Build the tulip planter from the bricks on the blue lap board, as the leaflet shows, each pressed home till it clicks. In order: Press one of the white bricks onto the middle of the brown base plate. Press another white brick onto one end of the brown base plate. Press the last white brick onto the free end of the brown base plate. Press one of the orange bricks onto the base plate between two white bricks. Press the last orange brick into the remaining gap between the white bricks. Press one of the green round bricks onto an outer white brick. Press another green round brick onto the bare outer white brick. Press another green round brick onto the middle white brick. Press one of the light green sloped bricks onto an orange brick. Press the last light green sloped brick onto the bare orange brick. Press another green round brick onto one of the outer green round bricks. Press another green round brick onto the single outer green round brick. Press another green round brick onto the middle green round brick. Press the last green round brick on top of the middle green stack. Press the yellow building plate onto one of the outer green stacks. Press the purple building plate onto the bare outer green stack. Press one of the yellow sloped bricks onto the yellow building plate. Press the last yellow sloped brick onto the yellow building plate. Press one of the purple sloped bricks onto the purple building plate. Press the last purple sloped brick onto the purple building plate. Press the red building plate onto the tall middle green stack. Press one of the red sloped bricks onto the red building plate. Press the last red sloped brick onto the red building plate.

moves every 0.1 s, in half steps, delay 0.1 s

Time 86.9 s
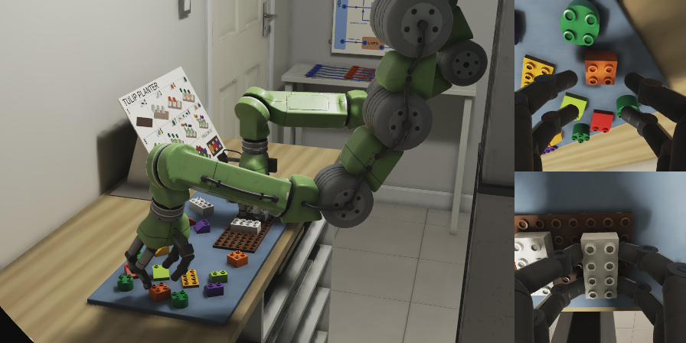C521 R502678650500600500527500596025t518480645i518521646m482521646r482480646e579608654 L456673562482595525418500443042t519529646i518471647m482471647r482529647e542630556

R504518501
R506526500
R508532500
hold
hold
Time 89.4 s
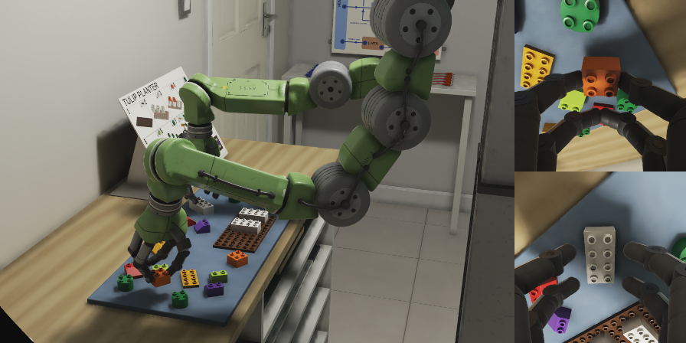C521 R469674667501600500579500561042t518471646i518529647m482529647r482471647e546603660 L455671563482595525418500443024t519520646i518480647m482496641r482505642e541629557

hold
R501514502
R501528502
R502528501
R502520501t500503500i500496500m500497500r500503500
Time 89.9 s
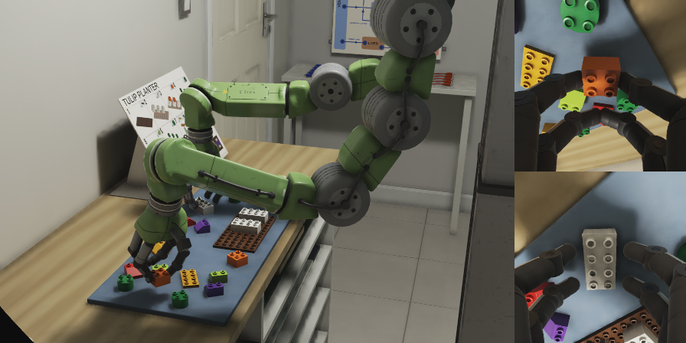C521 R469678667500600500579500561042t518471646i518529647m482529647r482471647e546604660 L455671563482595525418500443024t519520646i518480647m482496641r482505642e541629557

R502512499t500508500i500491500m500491500r500509500
R502506499t500503500i500495499m500495499r500505499
Rt500512496i500481494m500481494r500519494
R502500501t500503500i500496500m500496500r500503500
Ri500497499m500497499r500504499
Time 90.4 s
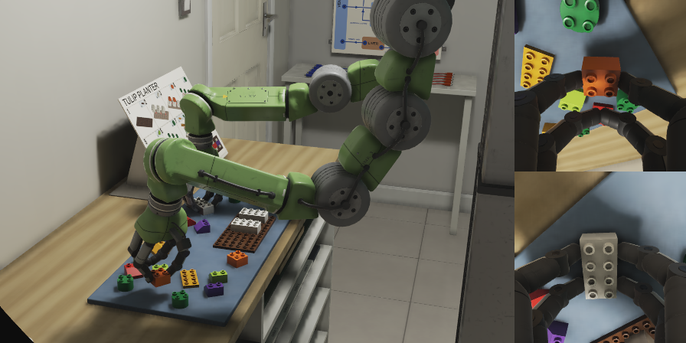C521 R469680667500600500579500561028t518478646i518521646m482522646r482478646e545605660 L455671563482595525418500443024t519520646i518480647m482496641r482505642e541629557

R502496501t500513496i500481493m500481493r500520493
R502490501t500525488i500465482m500465482r500535482
R504482499t500529485i500460477m500460477r500540477
R507472494500498500500t500528486i500461478m500461478r500539478
R512464482500494500500i500460478
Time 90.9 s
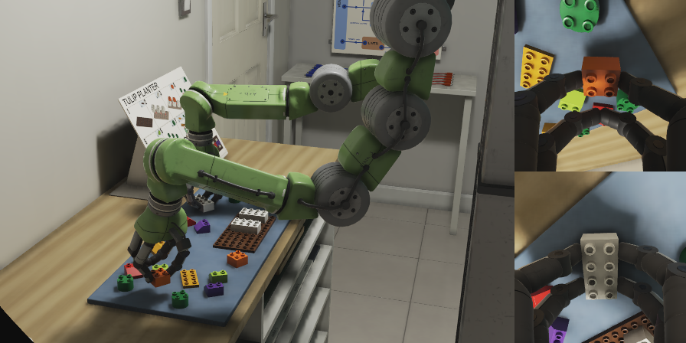C521 R470677667500600500579500561025t518480645i518521646m482521645r482480645e546604659 L455671563482595525418500443024t519520646i518480647m482496641r482505642e541629557

R523462454500482500500m500460478
R538466426500470500500r500538479
R546470411500466500500e543494468 Le496500501
R549474406500464500500
R551482405499464498500
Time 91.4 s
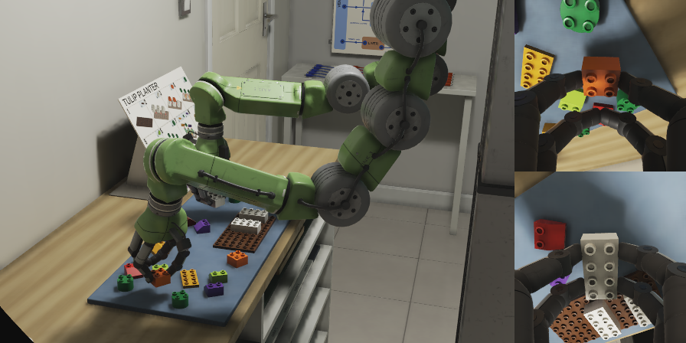C521 R479669648499600501562500578025t518480645i518521646m482521645r482480645e556603653 L455671563482595526418500443024t519520646i518480647m482496641r482505642e541629557

R549488406499464498500
R549494406498464499500
R547502406498462499500 L502498501
R543522416499466498500
R537538430500472500500
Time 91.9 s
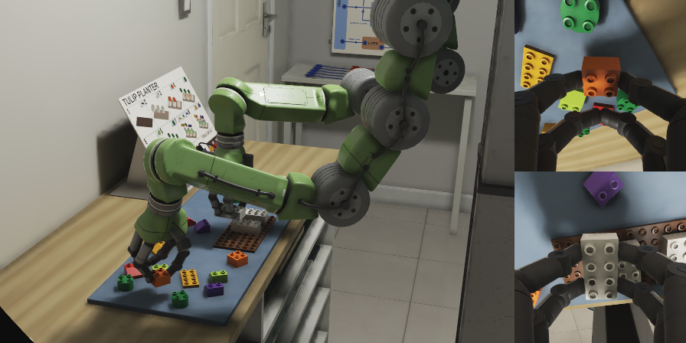C521 R490669624500600501534499594025t518480645i518521646m482521645r482480645e565605646 L455671563482595525418500443024t519520646i518480647m482496641r482505642e541629557

R524542458498484501500
R510536485
R502520501
hold
hold
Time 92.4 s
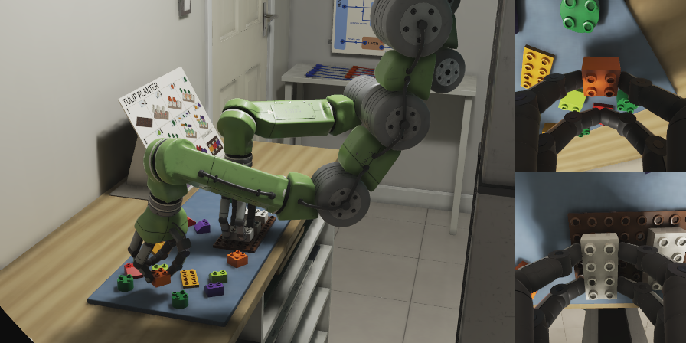C521 R493676619500600500527500596025t518480645i518521646m482521645r482480645e566608645 L455671563482595525418500443024t519520646i518480647m482496641r482505642e541629557

hold
R502502501501500502500
R501506502501500504500
R501508502
R502508501
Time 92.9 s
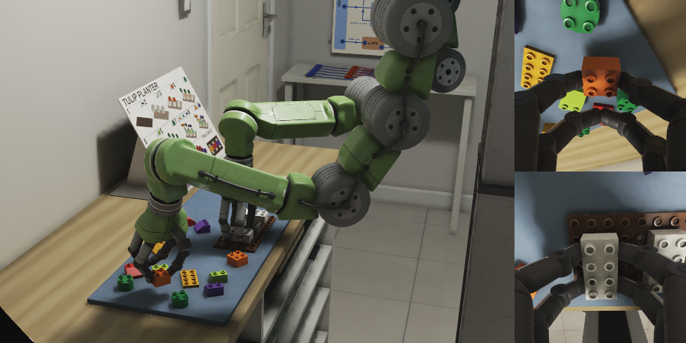C521 R493677619498600500527500596025t518480645i518521646m482521645r482480645e567608645 L455671563482595526418500443024t519520646i518480647m482496641r482505642e541629557

R504512501
R504516501
R507524502
R507530502
R507530504
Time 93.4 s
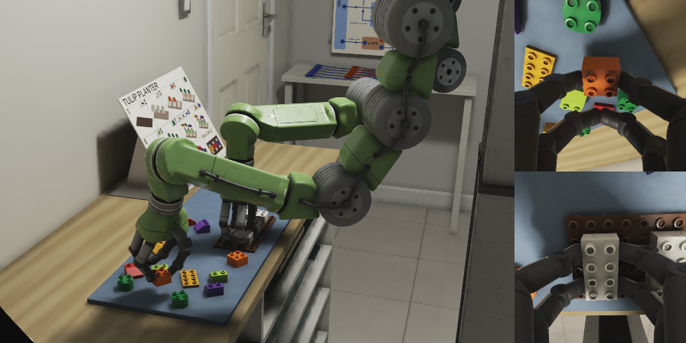C521 R493679619497600500527501596025t518480645i518521646m482521645r482480645e567609645 L455671563482595525418500443024t519520646i518480647m482496641r482505642e541629557

R507526504
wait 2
R505514503t500514495i500478492m500478492r500521492 L502490506
R502506501t500501500i500499500m500499500r500501500 L506482515499504498500
R502502499t500499500i500501500m500501500r500499500 L518480537498512499500
R502502501t500499500i500501500m500501500r500499500 L530480556498518499500
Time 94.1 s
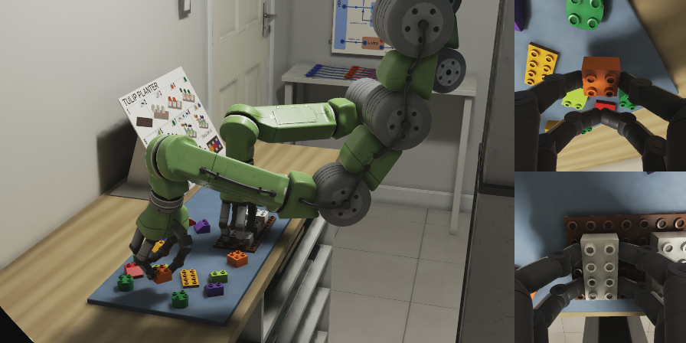C521 R493679619498600500527500596026t518479645i518521646m482521645r482479645e567609645 L456669564483595526417500444024t519520646i518480647m482496641r482505642e541629557

R502500501t500498500i500501500m500501500r500499500 L539484568498520499500
R502496501t500498500i500501500m500501500r500498500 L542488571498522499500
R503478503500502500500t500494500i500505500m500505501r500495501 L543494573497522497500
R501460510500510500500i500506500m500506501r500493501 L541496574497522497500
R501458543500536500500t500496501i500504501m500504501r500495501 L541496574498522499500
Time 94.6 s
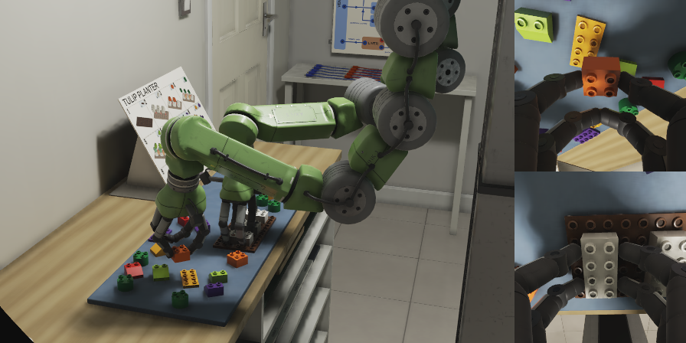C521 R493678619498600500527500596033t518476646i518525646m482525645r482476645e567609645 L465666581489596525409500459024t519520646i518480647m482496641r482505642e545630561

R502466578499564498500 L543498573498522499500
R502474599499580498500t500499501 L541498574498524499500
R501480601499582498500 L541500576498524499500
R501488601500582500500 L541500574498522499500
R500490599500582500500 L540500572496522499500
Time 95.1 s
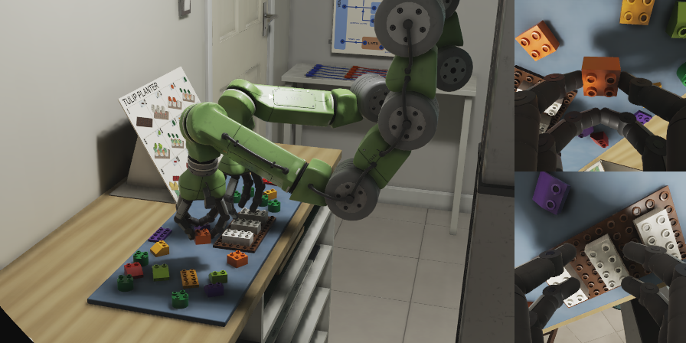C521 R493669638499600500573500568042t518471647i518529647m482529646r482471646e570608651 L475666600495597524402500479024t519520646i518480647m482496641r482505642e549630565

R502492599502582499500e498500523 L540502572496522499500
R500492599502582499500e494498522 L543502573498522499500
R500494599500582500500e490498523 L542502571498522499500
R500494599500582500500 L542504571498522499500
R502496599502582499500 L541504574498522499500
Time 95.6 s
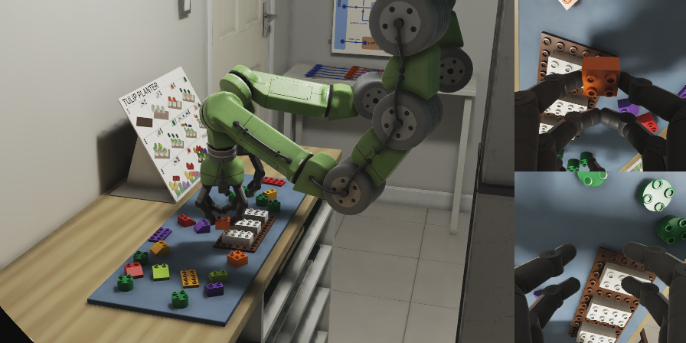C521 R493667664500600500600500501042t518471647i518529647m482529646r482471646e570608657 L486667619500598520400501498024t519520646i518480647m482496641r482505642e549629570

R501496597502582499500 L541504574498522501500
R501496597500582500500 L540504572498522501500
R499496598500582500500 L540506570498522501500
R501500595502580499500 L536508563498520501500
R501502589502574499500 L531508554498518501500
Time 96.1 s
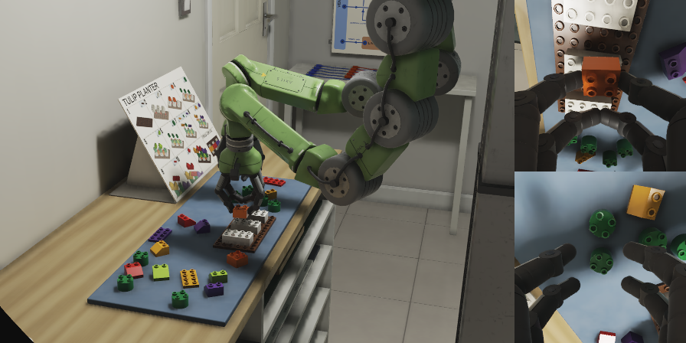C521 R492667690500600499574499433042t518471647i518529647m482529646r482471646e565609665 L496668638504599517402501518024t519520646i518480647m482496641r482505642e548628578

R501504566502556499500 L522510535500512500500
R501504541502534501500 L513512517
R500502516502516501500
L503502497500500500500
R501498498 L501498498
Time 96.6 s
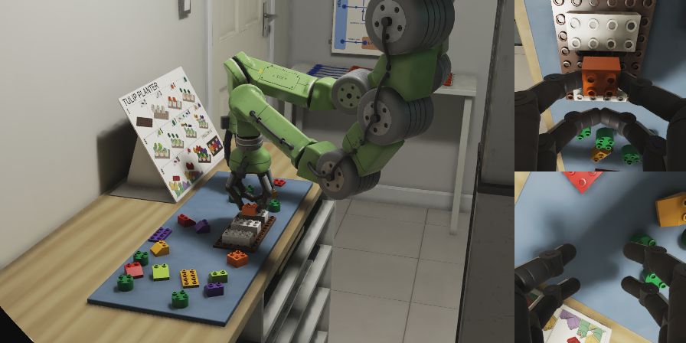C521 R492668706500600500538500408042t518471647i518529647m482529646r482471646e562610671 L501671647505599515404501527024t519520646i518480647m482496641r482505642e548627581

R501498498500500500500
hold
hold
L501500496
R503498495 L500498494
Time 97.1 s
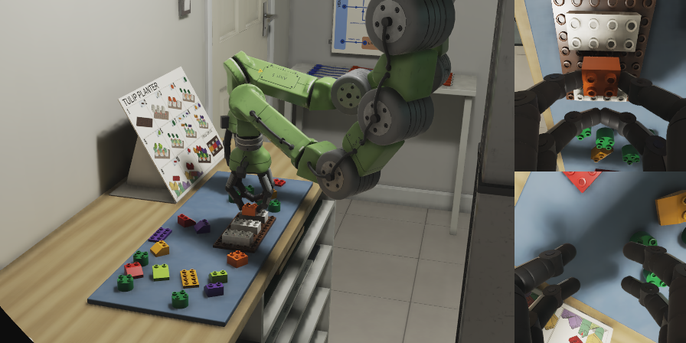C521 R492668706500600500538500407042t518471647i518529647m482529646r482471646e561609671 L501671647505599515404501527024t519520646i518480647m482496641r482505642e548627581

hold
hold
hold
L502504499
L502508499
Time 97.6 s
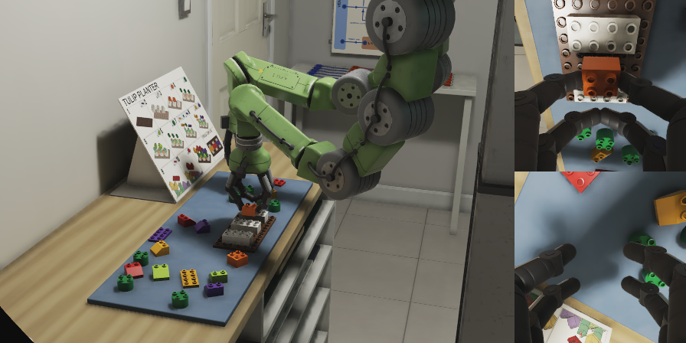C521 R492668705500600500538500408042t518471647i518529647m482529646r482471646e562610671 L501671647505599515404501527024t519520646i518480647m482496641r482505642e548627581

L501510498
L499506498
L502502501
L503500503502500499500
L502502501508500498500
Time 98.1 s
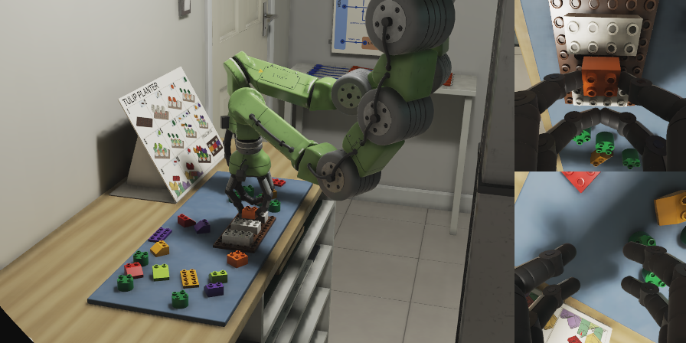C521 R492668705500600500538500408042t518471647i518529647m482529646r482471646e562610671 L501673647506599515404501527024t519520646i518480647m482496641r482505642e548628581

L499502496514500496500
L500504492517500495500
L500504492518500497500
L502506493514500496500
L501508496510500497500
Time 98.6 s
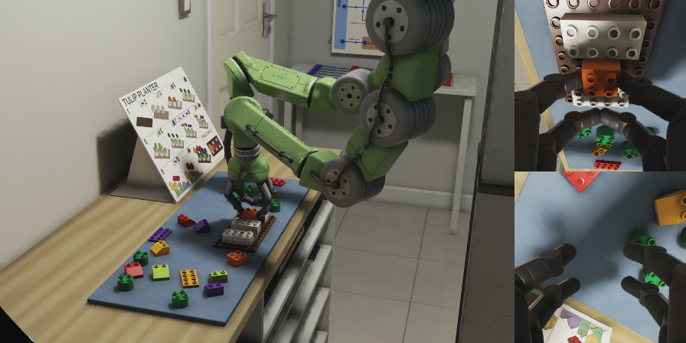C521 R492668705500600500538500408042t518471647i518529647m482529646r482471646e562610671 L501674647508596527404501527024t519520646i518480647m482496641r482505642e549629577

L501512498
L501512498
L499508498
L498504499
L499508496502500499500
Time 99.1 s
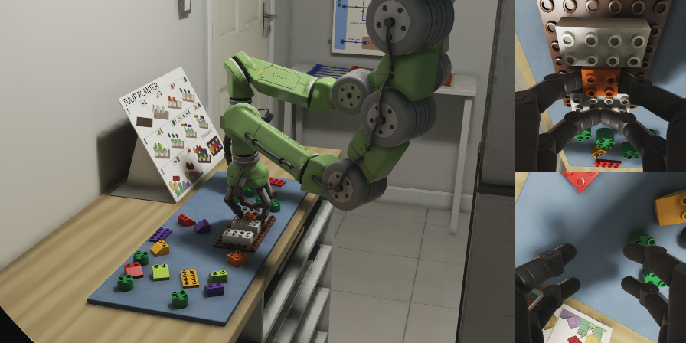C521 R492668705500600500538500408042t518471647i518529647m482529646r482471646e562610671 L501677646510595530404501527024t519520646i518480647m482496641r482505642e550630576

L503512495506500498500
L502520493508500498500
L504526493508500498500
L504524493
hold
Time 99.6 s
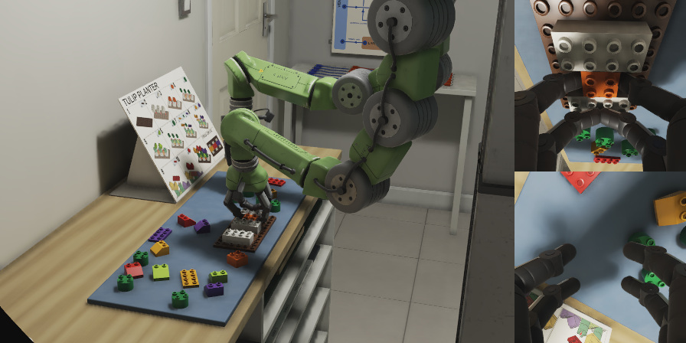C521 R493668705500600500538500408042t518471647i518529647m482529646r482471646e562609671 L501678646510593535404500527024t518520646i518480647m482496641r482505642e551631574

hold
L503512497t500476490i500535483m500520488r500480488
L501504498t500492498i500513497m500507497r500493497
L501502498t500501500i500500501m500499500r500501500
L501502498i500499500
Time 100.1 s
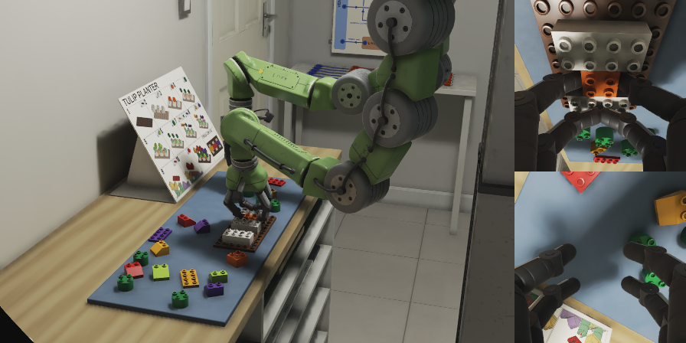C521 R492668705500600500538500408042t518471647i518529647m482529646r482471646e561610671 L500677646511593534404501527027t518521646i518478647m482495642r482506642e551631574

L501500498t500502500m500499500r500501500
R501498498 L501496498t500502500i500499499m500499500r500502500
R498494492 L503478497t500506500i500496499m500492501r500508501
R496490485 L502460491500502500500t500509500i500493499m500483503r500517503
R493492467 L495454458500514500500i500494500m500482504r500517504
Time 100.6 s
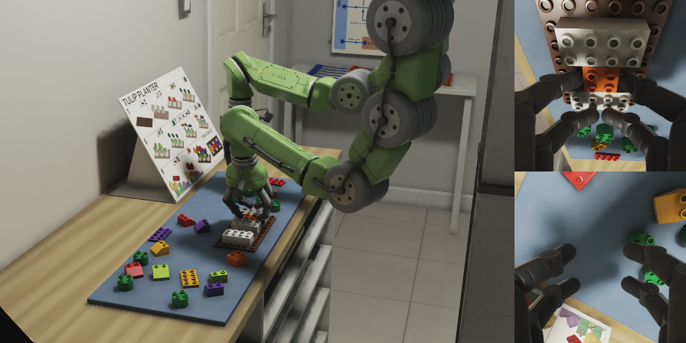C521 R492667704500600500538500408042t518471647i518529647m482529646r482471646e561609670 L501673646511593534404501528037t518527646i518474646m482487643r482514643e551630574

R489496451 L490462418502528499500t500503500i500497500m500485503r500514503
R484500440 L488476394502536499500t500499500
R483506436 L488492385502540499500m500495501r500504500
R485514436 L487502383500540500500r500503500
R486518440 L488508385500540500500
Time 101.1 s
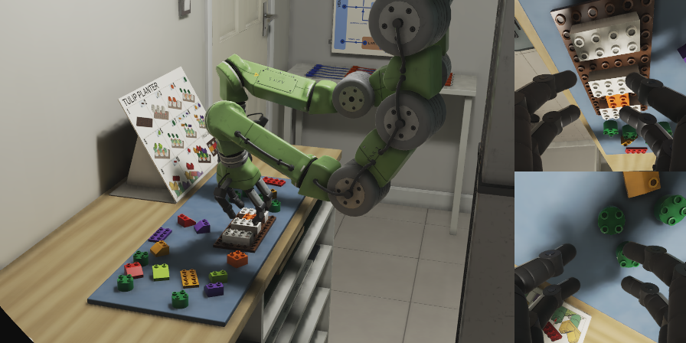C521 R488668691500600500538500408042t518471647i518529647m482529646r482471646e561610667 L498668623519593532414500552043t518530646i518471646m482472646r482528646e552630569

R488522449 L487512390500538500500
R490524463 L489516397500536500500
R494520479 L492518424498528501500
R497514490 L495516452498518499500
L500510477
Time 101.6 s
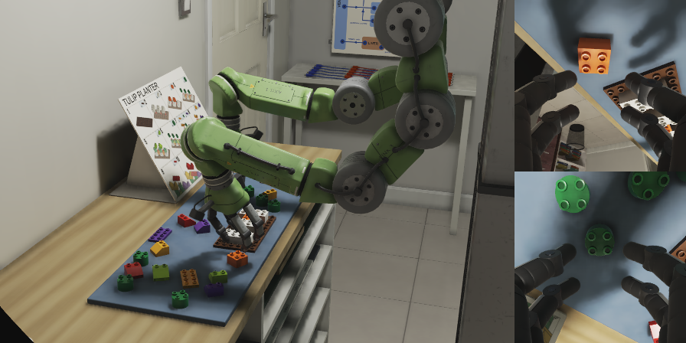C521 R485673681500600500538500408042t518471647i518529647m482529646r482471646e560613663 L495672599528593526433499574043t518530646i518471646m482471647r482529646e552626564

hold
hold
R504500499
hold
hold
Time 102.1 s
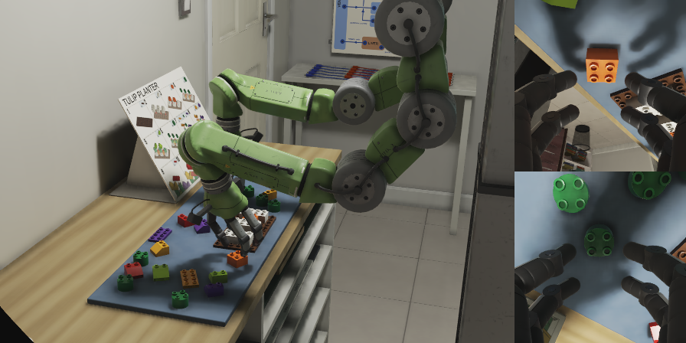C521 R485674681500600500538500408042t518471647i518529647m482529646r482471646e560613663 L495672597529593525434500575043t518530646i518471646m482471647r482529646e551625564

hold
R502500501
hold
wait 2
R502512499 L507514504e506498500
R500526500500498500500 L511526509501500502500e510502499
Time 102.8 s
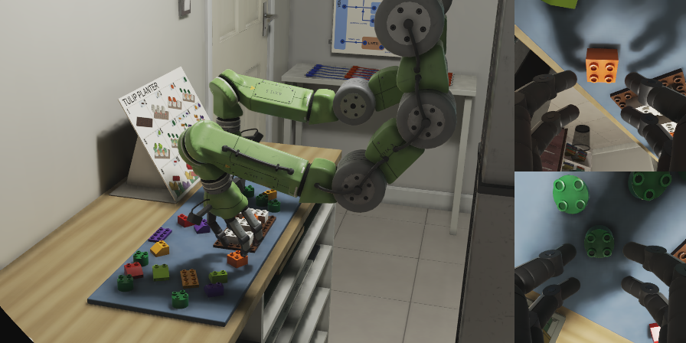C521 R485674681500600500538500408042t518471647i518529647m482529646r482471646e561613663 L495673597529593525434500575043t518530646i518471646m482471647r482529646e551625564

R502528499 L510528508
R502520501t500503500i500497500m500498500r500502500 L505520503t500498500i500503500m500503500r500498500
R502510499t500509500i500491500m500492500r500508500 L502512499t500492500i500508500m500508500r500492500
R502506499t500513500i500487500m500489500r500511500 L500506500t500489500i500512500m500512500r500489500
R502502499t500513500i500487500m500489500r500511500 L500502500t500489500i500512500m500512500r500489500
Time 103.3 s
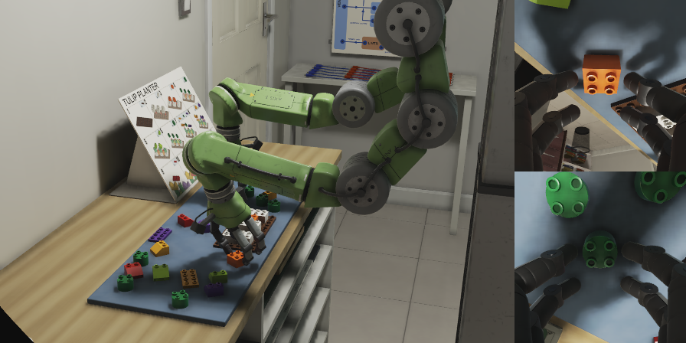C521 R485680681500600500539500408032t518476647i518524647m482525646r482475646e560615663 L496679599528593525434500575034t518525646i518475647m482476647r482525646e553626563

R502502499t500501499i500500499m500488500r500511500 L502500499t500492500m500512500r500489500
R502502499t500508497i500489496m500494498r500506498 Lt500502500i500500499m500505500r500490500
R502500499t500519491i500472487m500480490r500519490 L502498499m500505500r500496500
R502492499t500530486i500459478m500470481r500531481 L502492499t500499499i500503499m500501500
R502480499t500532483i500456474m500470480r500530480 L502482499t500484495i500520494m500516493r500487494
